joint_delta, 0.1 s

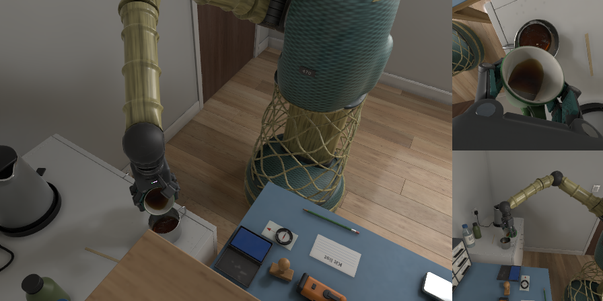R joints 121 19 43 80 126 73 -16, 859 -133 115, -6 -11 -99, 83 -55 1, 77. Torso joints 537. Camera 1173 283 838, -56 -36 -74, -54 84 0

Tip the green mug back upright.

R509546515543491432505490
